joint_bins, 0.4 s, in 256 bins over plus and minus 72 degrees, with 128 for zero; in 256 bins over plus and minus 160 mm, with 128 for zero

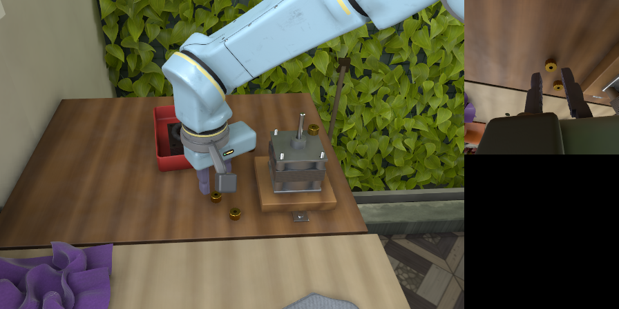R joints 12 53 -19 79 3 60 10, 627 -229 41, 0 1 -100, -88 -48 0, 26. Torso joints 462. Camera 618 214 463, -5 -77 -63, -100 6 1

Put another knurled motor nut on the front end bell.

128 131 129 130 131 123 129 91 128
